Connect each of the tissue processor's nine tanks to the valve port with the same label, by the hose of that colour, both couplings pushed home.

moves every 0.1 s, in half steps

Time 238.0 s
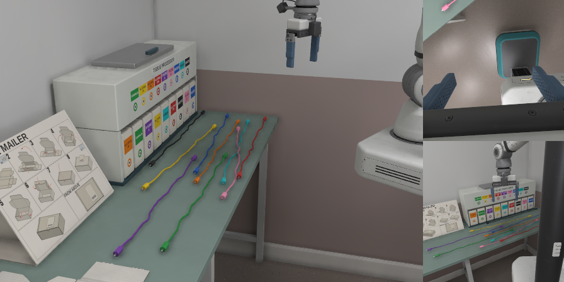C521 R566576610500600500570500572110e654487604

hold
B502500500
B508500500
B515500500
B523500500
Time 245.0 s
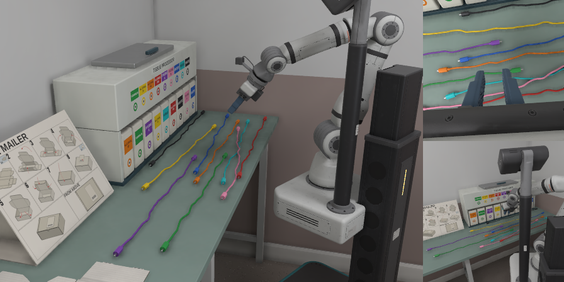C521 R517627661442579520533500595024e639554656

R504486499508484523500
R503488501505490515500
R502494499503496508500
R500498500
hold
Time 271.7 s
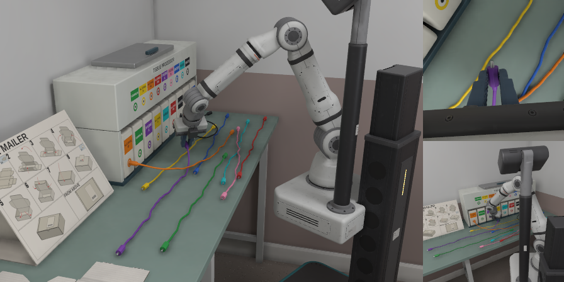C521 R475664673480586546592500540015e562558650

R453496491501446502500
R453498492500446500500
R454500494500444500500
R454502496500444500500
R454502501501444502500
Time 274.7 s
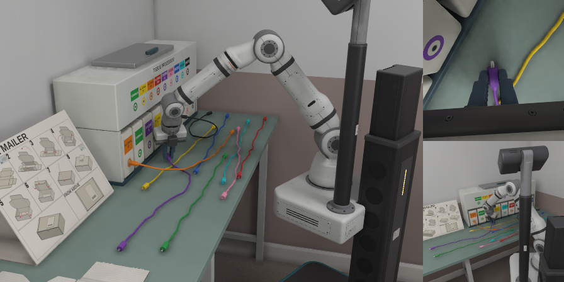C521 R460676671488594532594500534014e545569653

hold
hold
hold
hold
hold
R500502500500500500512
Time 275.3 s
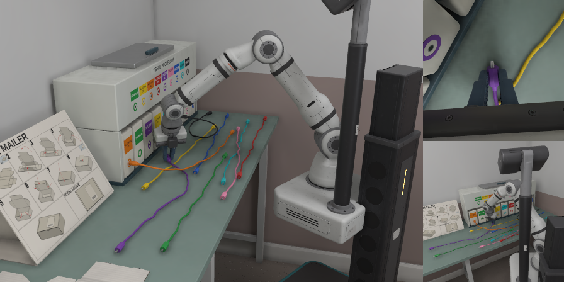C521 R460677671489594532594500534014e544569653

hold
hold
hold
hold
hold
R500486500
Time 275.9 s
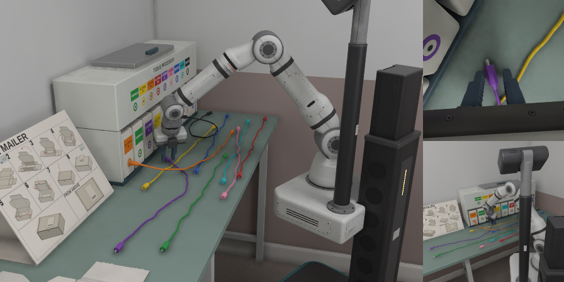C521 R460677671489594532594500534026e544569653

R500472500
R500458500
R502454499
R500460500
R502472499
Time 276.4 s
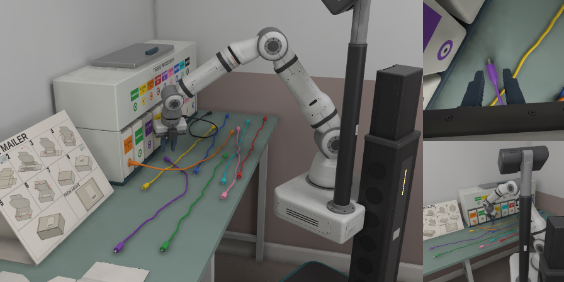C521 R460668671488594532594500534026e548566653

R500486500
hold
hold
hold
R498508501503494501497
R497518499508488504500
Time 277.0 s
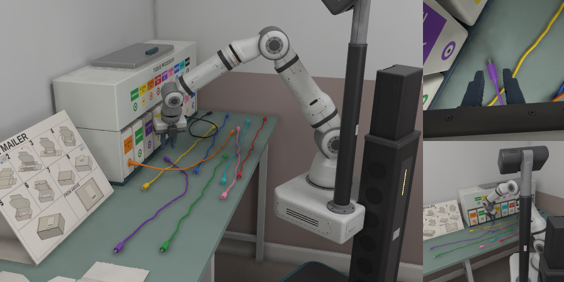C521 R460666671488594532594500535026e549566653

R497524499510482505500
R497526499510480505500
R496524501509482503500
R498524501508486504500
R500526500505490503500
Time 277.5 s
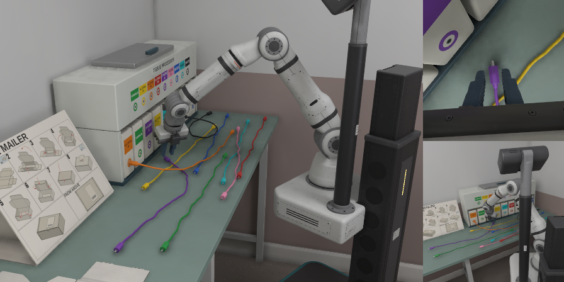C521 R459673671479590537587500549023e548566651

R500528500
R497524499
R499518498
hold
R500502500
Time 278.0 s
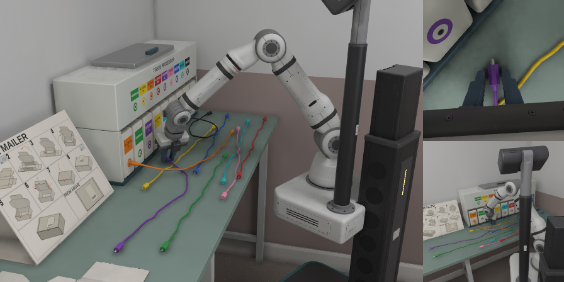C521 R459678671478590537586500551023e546568651

hold
hold
R500500500501500502477
hold
hold
hold
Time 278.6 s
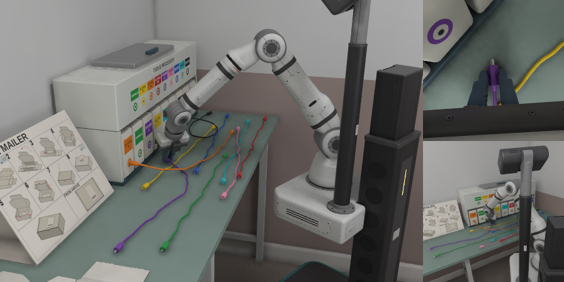C521 R459678671477590538586500551014e546568651

hold
hold
R504484499500496500500
R506468498500490500500
R510458499502478499500
R510458499503466501500
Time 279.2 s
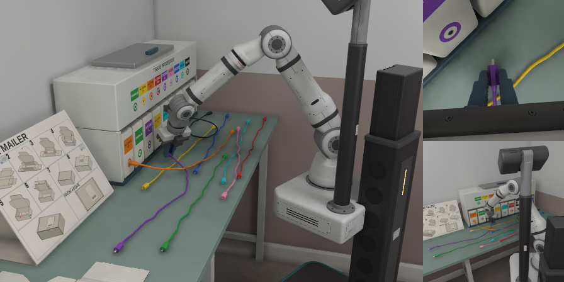C521 R460672671473590536580500560014e550565651

R512454498503454501500
R510452499503448503500
R497468503503446503500
R481486506503448503500
R468500511503452501500
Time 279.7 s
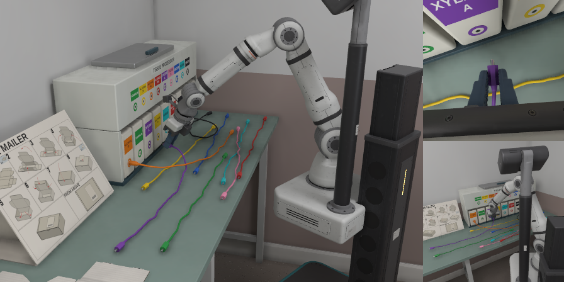C521 R459664671458588522546500589014e561559654

R461504511501458504500
R463504510501468502500
R467504509501480502500
R480502504501490502500
R492502503
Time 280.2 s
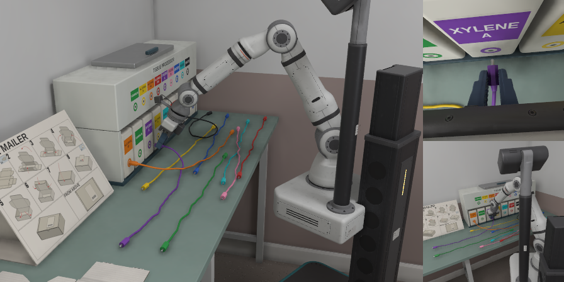C521 R451665673453587513527500596014e556561658

R500498500500498500500
hold
hold
hold
hold
R494500500
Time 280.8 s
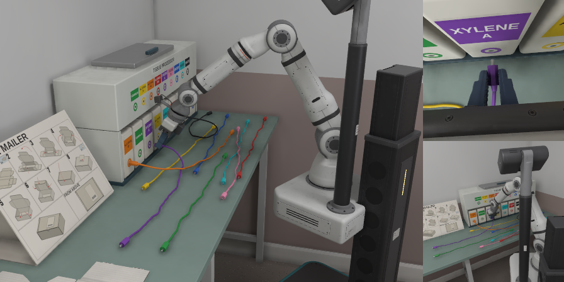C521 R451665673452587513527500596014e556561658

R490500501
R488502502
R489502504
R487500504
R484498503
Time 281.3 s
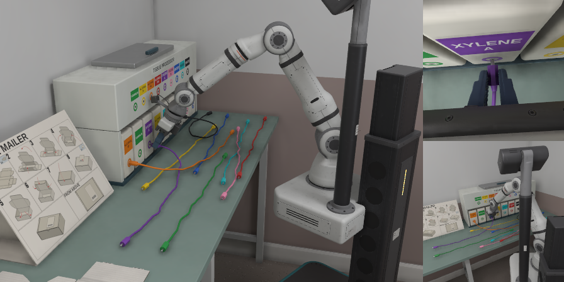C521 R448665674453587513527500596014e554563658

R482498504
R477500506501500502500
R473502507
R469502508
R469502508
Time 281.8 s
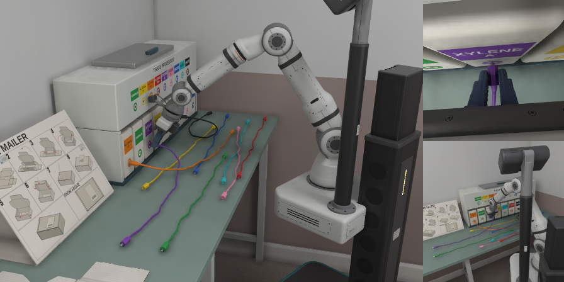C521 R447665674455588513527500596014e552564659

R469502508
hold
hold
R471502508
R469502508
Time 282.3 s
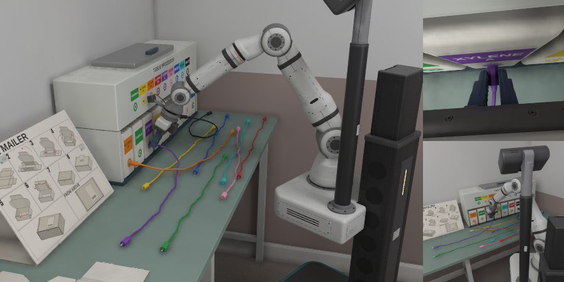C521 R446665675455588513527500596014e551564659

R469502508
hold
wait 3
R485502505
R496502501
R502502499
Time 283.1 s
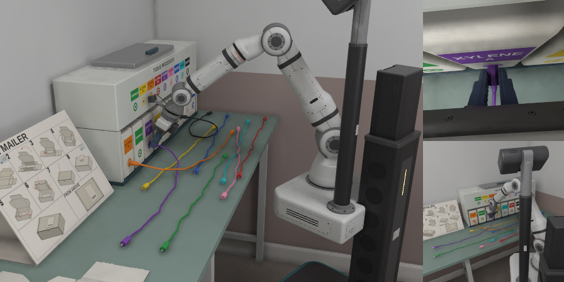C521 R446665675453587513527500596014e552564659

R504500499
hold
hold
R504500499499500498510
hold
hold
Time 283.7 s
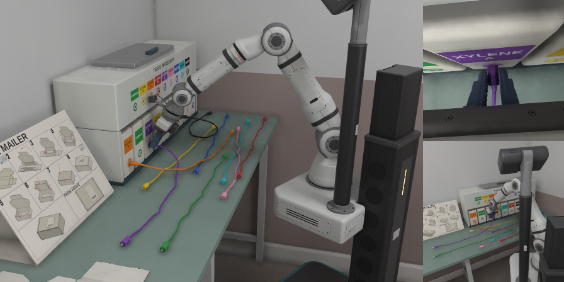C521 R446665674452587513527500596020e553564659

hold
hold
hold
R504494501
R512484498
R524472502500504500500
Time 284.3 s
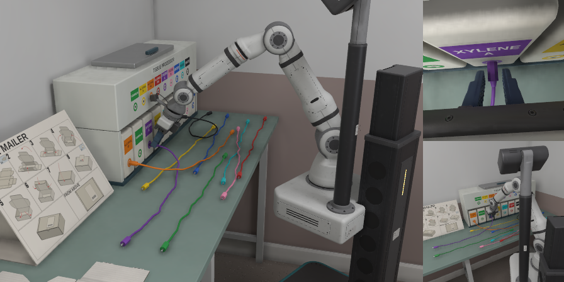C521 R448663674453587513527500596024e554563658

R538462513500510500500
R551464538500522500500
R561474568500536500500
R562488589500546500500
R560496598500550500500
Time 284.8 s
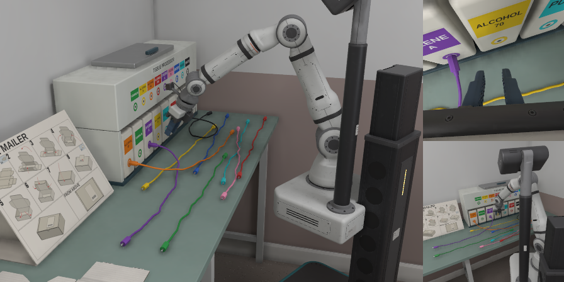C521 R462657689458587525552501585024e565557660

R556502599502550499500
R556504599502548499500
R555504600502548499500
R555502600500548500500
R556502599500550500500
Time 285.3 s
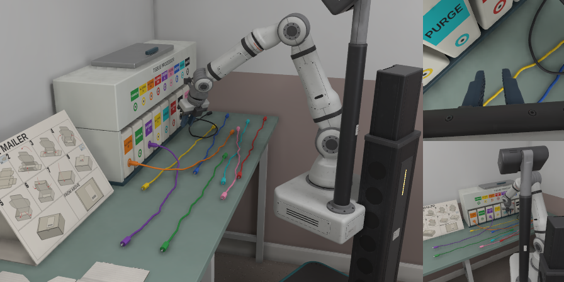C521 R476658714472587540583501556024e568557665

R556502599502550499500
R555502600502548499500
R554504598502548499500
R556504597500548500500
R555502595500548500500
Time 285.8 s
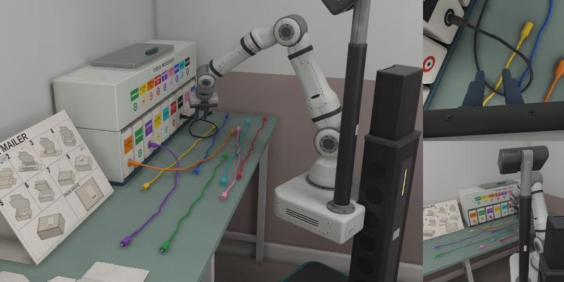C521 R490659740492587549599500516024e566559673

R553504596502546499500
R553506596502546499500
R548512592502544499500
R540520582500542500500
R526530559500532500500
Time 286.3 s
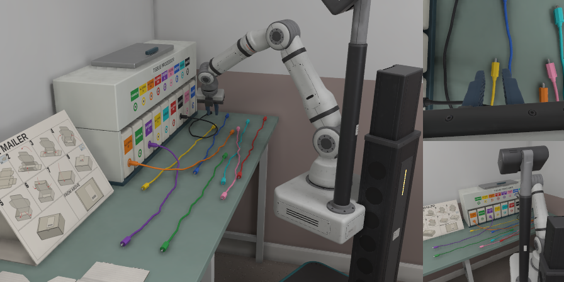C521 R502662762511587548597500477024e562564684

R510536535502520499500
R501528515502510499500
R497516503
hold
R500498500
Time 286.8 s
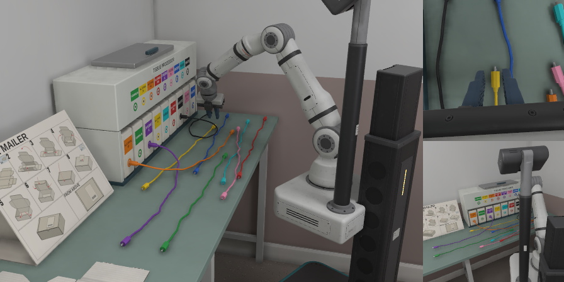C521 R503667765515587548596500470024e558568689

hold
R499510498496504501500
R499530492492510503500
R499544490491512503500
R499544492492508503500
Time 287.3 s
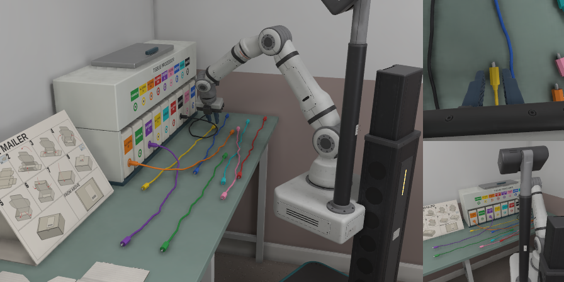C521 R503673764516589542594500465024e556570691

R499534496
R499524498
R500514500
hold
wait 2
R500500500501500502476
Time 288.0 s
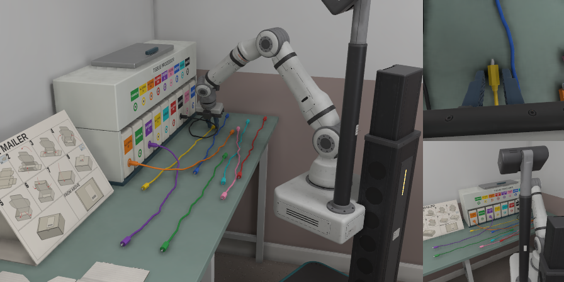C521 R503678764516590541593500464024e554572692

hold
R500500500500500500500
hold
hold
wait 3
R502484499500498500500
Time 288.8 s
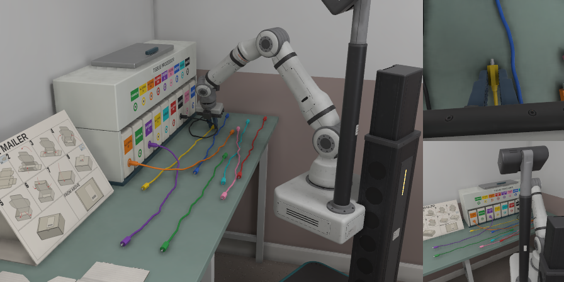C521 R502678764516590542593500464014e554572692

R503466497500494500500
R511446490500488500500
R525438481500478500500
R550446466500470500500
R570462451500466500500
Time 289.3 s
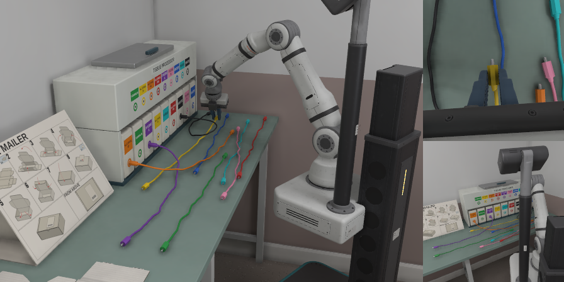C521 R508666760509589544598500478014e564563685

R581480439500464500500
R579488433499462498500
R560482421499462498500
R534468413499462498500
R497452410500460500500
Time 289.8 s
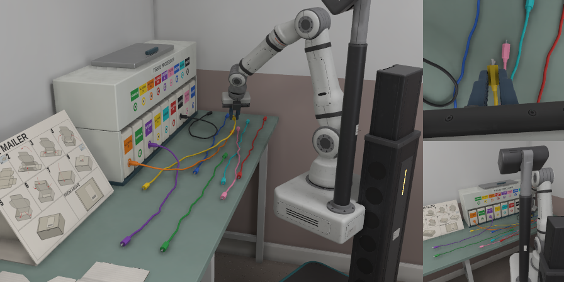C521 R524660742495589545599500512014e586552669

R468444416500460500500
R443440424498460501500
R430442431498460501500
R423448433498460501500
R418458431500458500500
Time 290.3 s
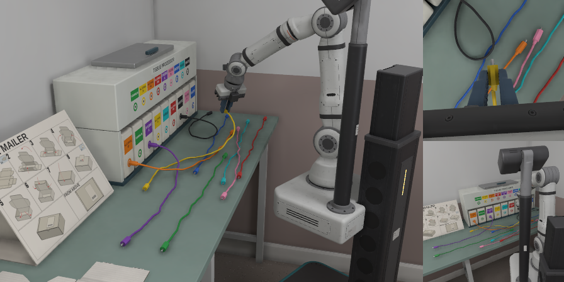C521 R511646722479589540589500546014e595549659

R413474430500458500500
R409492431500458500500
R408514434498460501500
R411530435498460501500
R415546440498460501500
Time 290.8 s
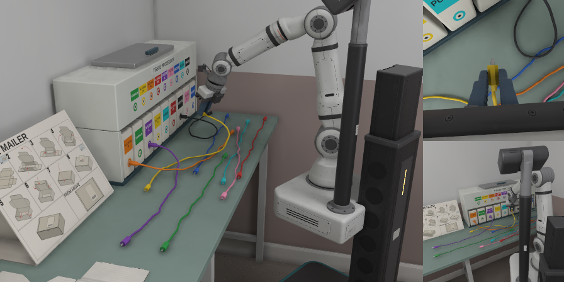C521 R488645705467589530567500574014e587550660

R416554446501458502500
R415560453501458502500
R413560462501460502500
R416554477498464501500
R425546491498470501500
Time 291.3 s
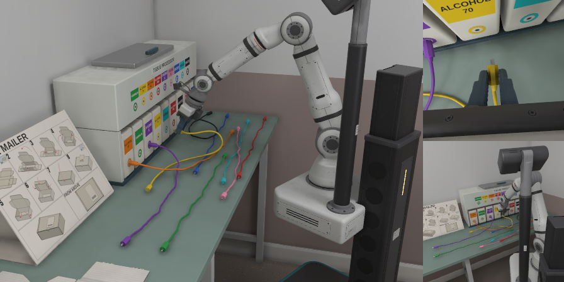C521 R467660694458589517537500593014e567556663

R444532504499480503500
R460522507501490502500
R479510507
hold
R500500500500500500500
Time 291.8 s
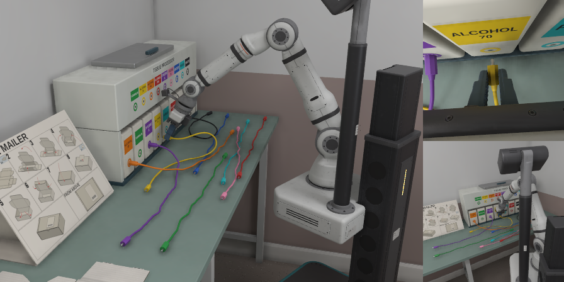C521 R458665695456589513528500596014e559561666

hold
hold
hold
hold
R494498502
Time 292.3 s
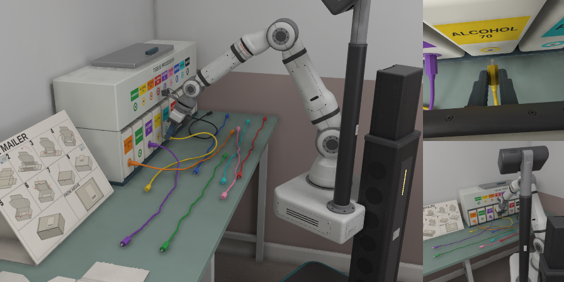C521 R458665695456589512528500596014e559561666

R488498502
R486500503
R488502502
R488500502
R486500503
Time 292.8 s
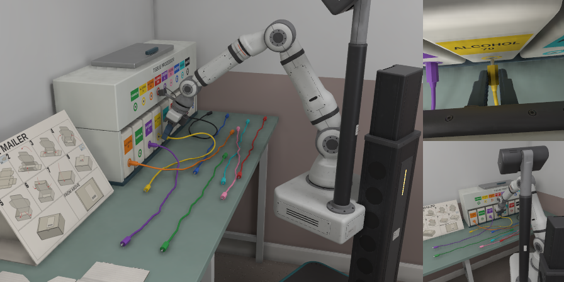C521 R455665695456589512528500596014e556562667

R485500505
R483498506
R479500507
R475500508
R470500510502500506500
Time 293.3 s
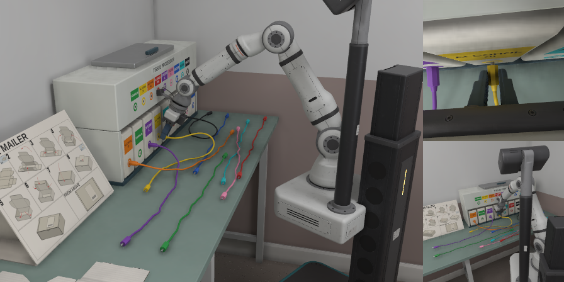C521 R453665695458590512527500596014e554564667

R466500511
R466500511
hold
hold
hold
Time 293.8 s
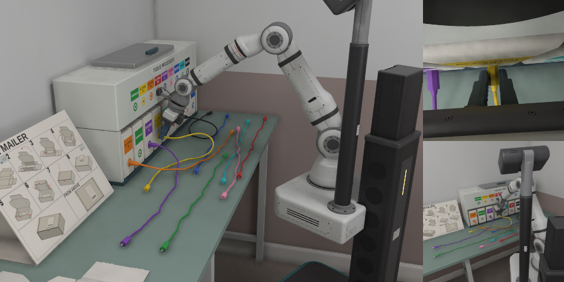C521 R452665696459590512527500596014e553564668

hold
R487500504
R496500501
R500500500
R502498499
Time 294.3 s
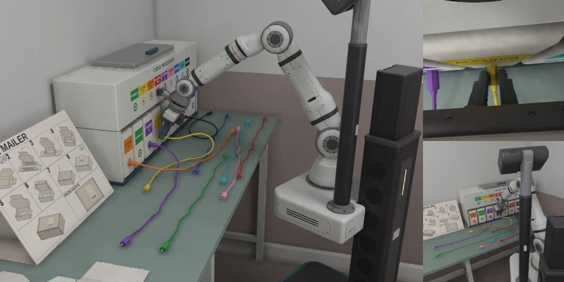C521 R452665696457589512527500596014e554563667

hold
hold
R503498501501500502510
hold
hold
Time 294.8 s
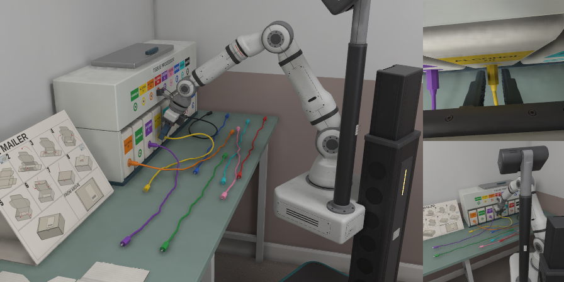C521 R452665696456589513527500596024e555563667

hold
R506494498
R513484496
R529470499500506500500
R547462509500516500500
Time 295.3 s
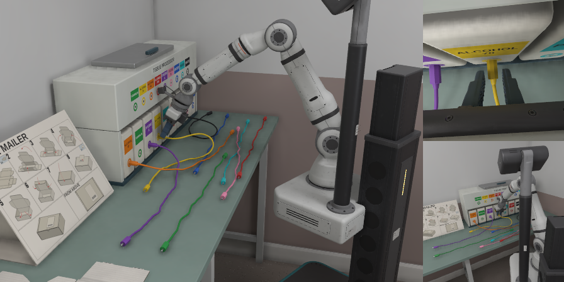C521 R455662696456589513529500596024e558561666

R568466528500530500500
R581476547501544502500
R588490561501554502500
R590498567501558502500
R589504569502560499500
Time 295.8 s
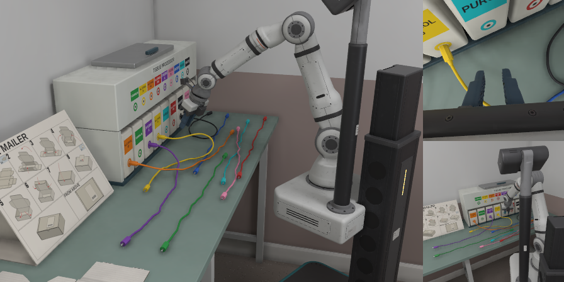C521 R475657707462588529562501578024e572555664

R587504572502560499500
R587504572502560499500
R589504571503558501500
R589506569503558501500
R587506570502558499500
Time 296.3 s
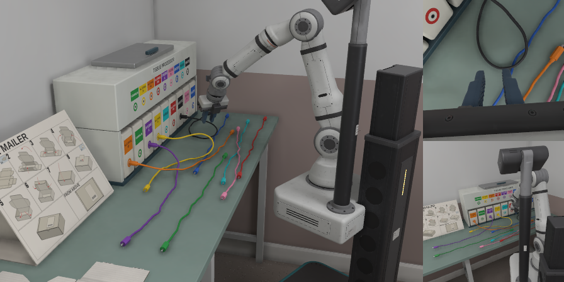C521 R498658725481587545593501537024e578553666

R587506572502560499500
R587506572502560499500
R582512568502556499500
R571520561502550499500
R549530547502540499500
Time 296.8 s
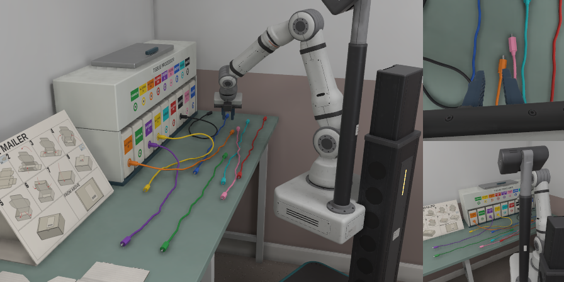C521 R519661742505587549599501488024e578554671

R525538530502528499500
R504534513502516499500
R499518504
hold
hold
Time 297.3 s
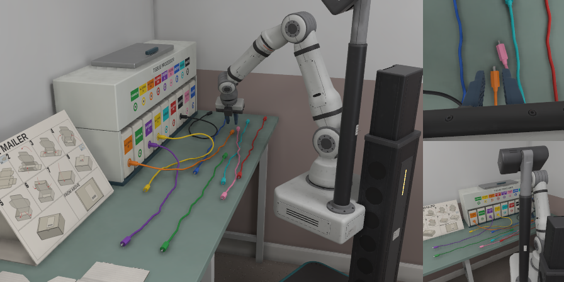C521 R522667747512586549597500474024e573556676

hold
R499520496500502500500
R497540492499504498500
R496548493497504499500
R497542497500504500500
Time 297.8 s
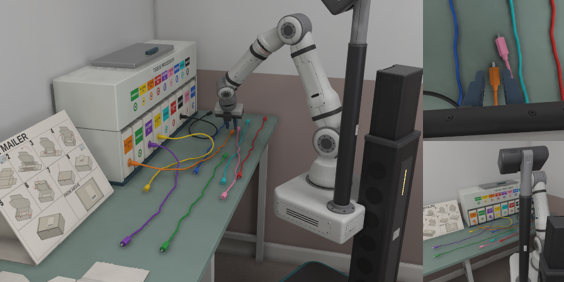C521 R522673745514587548596499473024e570558678

R502530499
R500522500500500500500
R500510500
hold
hold
R500500500500500500476
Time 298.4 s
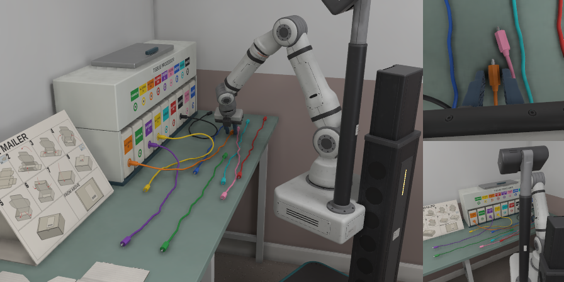C521 R522678745514587548596500472024e567560680

hold
hold
hold
hold
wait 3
R498486494500498500500
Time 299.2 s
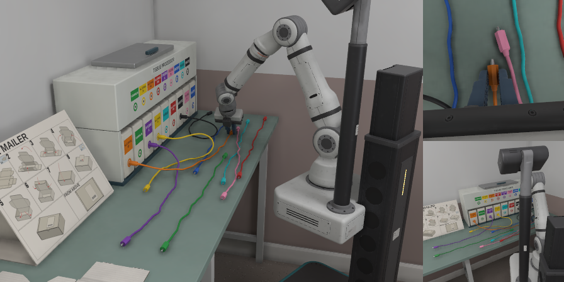C521 R522678745514587548596500472014e567560680

R496468487500494500500
R492444475500484500500
R487428467500474500500
R477416455500466500500
R468410448500460500500
